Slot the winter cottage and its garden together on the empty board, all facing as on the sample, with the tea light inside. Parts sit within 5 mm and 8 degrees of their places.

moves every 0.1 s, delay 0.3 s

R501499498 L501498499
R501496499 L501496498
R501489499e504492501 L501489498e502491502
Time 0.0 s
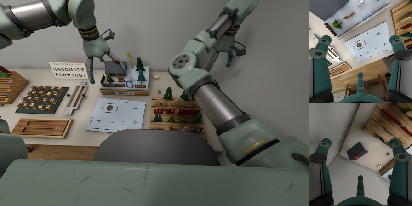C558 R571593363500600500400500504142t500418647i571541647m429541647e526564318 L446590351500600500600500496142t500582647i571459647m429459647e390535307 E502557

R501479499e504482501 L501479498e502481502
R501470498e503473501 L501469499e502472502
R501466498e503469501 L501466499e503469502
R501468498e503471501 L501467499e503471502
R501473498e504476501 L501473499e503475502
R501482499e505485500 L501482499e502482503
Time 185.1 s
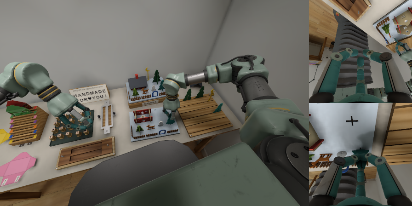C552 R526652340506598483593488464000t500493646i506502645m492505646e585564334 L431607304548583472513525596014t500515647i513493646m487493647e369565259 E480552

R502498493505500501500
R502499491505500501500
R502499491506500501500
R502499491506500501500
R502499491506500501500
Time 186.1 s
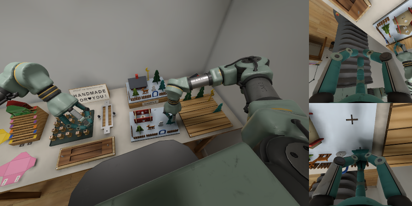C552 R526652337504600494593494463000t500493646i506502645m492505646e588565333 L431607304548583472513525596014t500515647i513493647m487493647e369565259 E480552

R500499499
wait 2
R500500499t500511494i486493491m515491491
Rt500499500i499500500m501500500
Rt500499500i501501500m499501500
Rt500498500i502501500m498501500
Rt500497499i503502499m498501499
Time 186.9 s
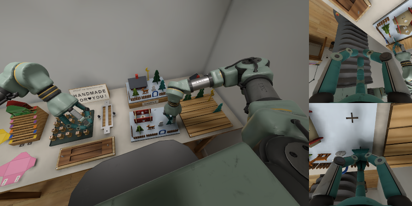C552 R526653336503600496593496463000t500493646i506502645m492505646e589565332 L431607304548583472513525596014t500515647i513493646m487493647e369565259 E480552

R501498499t500492499i507505500m494503499
R501490499t500491500i509507501m491504499
R503479499501502500500t500492501m493503500
R509467502501505500500
R519459504500510499500i502502501m499500501
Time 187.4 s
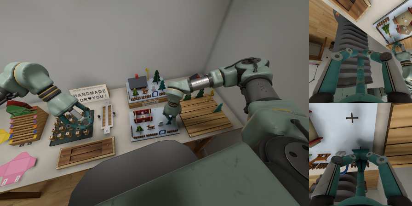C552 R526653336503600496593496463008t500488645i510504645m489508646e589566332 L431607304548583472513525596014t500515647i513493646m487493647e369565259 E480552

R536457510500514499500
R551459514500518499500
R565465517500521499500
R571471518500523499500
R575479520500525499500
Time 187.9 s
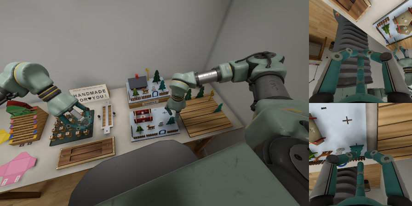C552 R531641338503600497589495455025t500480646i517510646m482510647e595558330 L431607304548583472513525596014t500515647i513493646m487493647e369565259 E480552

R576484520499526499500
R576490521499526499500
R577493521499526499500
R577497521500525499500
R577500521500524498500
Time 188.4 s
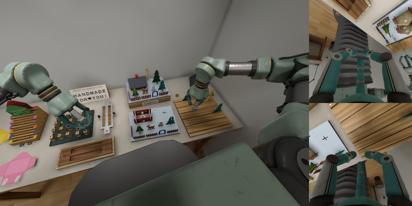C552 R560630346503600495570495429025t500480646i517510646m482510647e616552313 L431607304548583472513525596014t500515647i513493646m487493647e369565259 E480552

R574506519500522498500
R569510518500520498500
R556516514500516499500
R542518511500512499500
R525520506500508499500e496502507
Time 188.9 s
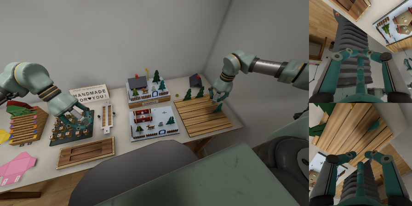C552 R591629355502600493541493409025t500480646i517510646m482510647e626552300 L431607304548583472513525596014t500515647i513493646m487493647e368565259 E480552

R512518503
R503512500
hold
R499501498
hold
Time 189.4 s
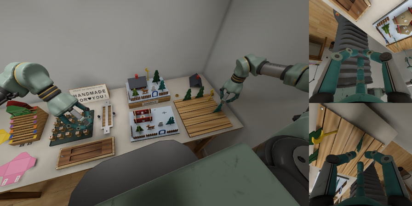C552 R608637359502600492524492403025t500480646i517510646m482510647e626554300 L431607304548583472513525596014t500515647i513493646m487493647e368565259 E480552

hold
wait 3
R498498498
hold
hold
R499497499
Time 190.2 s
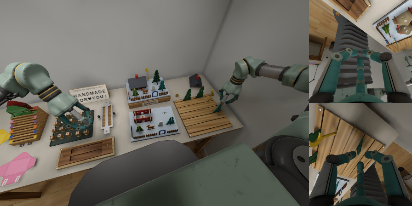C552 R608639359502600492524492403025t500480646i517510646m482510647e626554300 L431607304548583472513525596014t500515647i513493646m487493647e368565259 E480552

hold
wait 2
R499506499t500505500i496497500m505497500
R499513499499500500500
R499518499498500500500t500505500i496497500m505497500
R500517499t500505500i496497500m505497500
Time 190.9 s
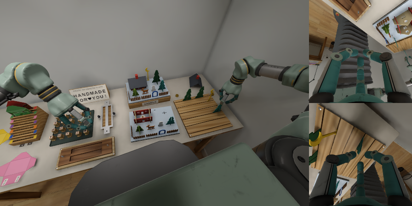C552 R608639359502600492524492403025t500480646i517510646m482510647e626554300 L431607304548583472513525596014t500515647i513493646m487493647e368565259 E480552

R500511498t500505500i496498500m505497500
Rt500505500i495498500m505497500
Rt500505500i495498500m505497500
Rt500499500i495497500m501499499
Rt500503498i497497498m505497497
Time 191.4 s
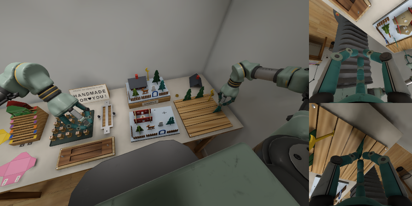C552 R608645359502600490524490403010t500488647i512506647m489506647e624556303 L431607304548583472513525596014t500515647i513493646m487493647e368565259 E480552

R500497499t500505497i496496496m506496496
R499491499i498497497
R499480499500499500500t500506498i497497498
R495465497501493500500m504496498
R489451495501486500500m504495498
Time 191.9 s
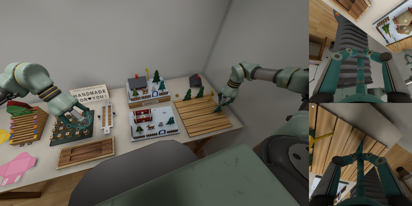C552 R608646359502600491524490403003t500489647i507505646m493505646e624556303 L431607304548583472513525596014t500515647i513493646m487493647e368565259 E480552

R476443491502479500500
R462442488502474501500
R449448483502470501500
R440455481502467501500
R435464479502465501500i498496498
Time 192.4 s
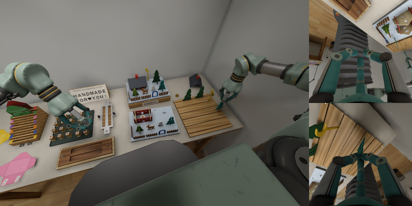C552 R606635358503600492533491406003t500490647i507505646m493505647e627553299 L431607304548583472513525596014t500515647i513493646m487493647e368565259 E480552

R432471479502464502500e487489520 Le501501502
R430478478501464502500
R430483477501464503500
R428488476501464503500t500506497i498496498m503494497
R427491477501464503500
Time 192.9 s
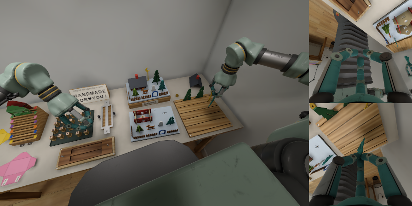C552 R582615352504600497574495433002t500490647i507505646m493505647e626549301 L431607304548583472513525596014t500515647i513493646m487493647e369565259 E480552

R425496476500465503500
R425500477500466503500
R430507477500470503500e450497542
R437512479500473503500i499496499e452500537
R452517483500480502500
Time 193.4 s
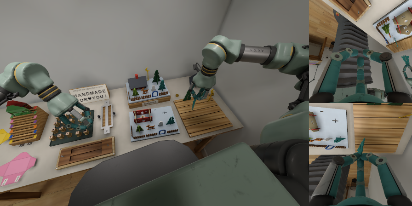C552 R552610343501600500598499478002t500490647i507505646m493504647e615545314 L431607304548583472513525596014t500515647i513493646m487493647e369565259 E480552

R467520488499485502500
R483520493
R493518497500496501500
R499511499
hold
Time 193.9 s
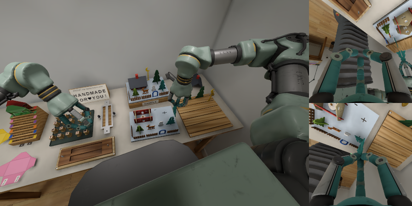C552 R528615336499600500599501514003t500490647i508504646m493504647e598545328 L431607304548583472513525596014t500515647i513493646m487493647e369565259 E480552

hold
R500499499
hold
hold
hold
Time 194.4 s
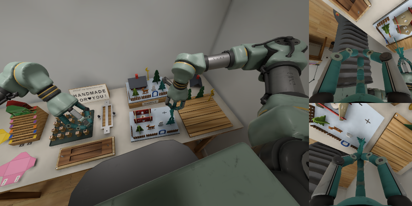C552 R526620335498600500598502518003t500490647i508504646m493504647e596548330 L431606304548583472513525596014t500515647i513493646m487493647e369565259 E480552

hold
R501499499
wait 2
R501499499499500500500
R502499498498501499500
R502500498
R501501498
R500502498499500499500
R500504498
R500505498
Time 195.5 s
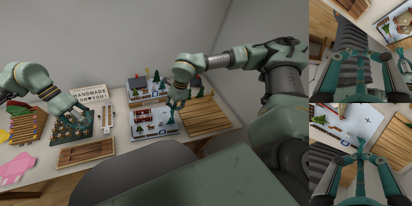C552 R527620335498600498599502517003t500490647i508504646m493504647e597548329 L431606304548583472513525596014t500515647i513493646m487493647e369565259 E480552

R500506499
R500506499m502495498
R501507499
R501506498
R501506499
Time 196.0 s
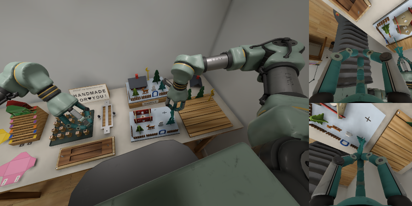C552 R527622335499600497599501517003t500490647i508504646m493504647e596549330 L431606304548583472513525596014t500515647i513493646m487493647e369565259 E480552

hold
R500502499
hold
hold
hold
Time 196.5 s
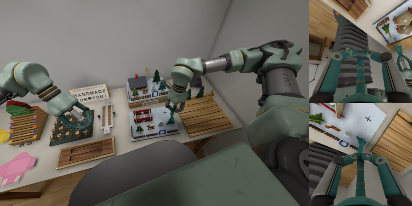C552 R527625335499600497599501517003t500490647i508504646m493504647e596550330 L431606304548583472513525596014t500515647i513493646m487493647e369565259 E480552

R500503499
R500507499
R501513499500501500500
R501515499
R502517499
R503517499
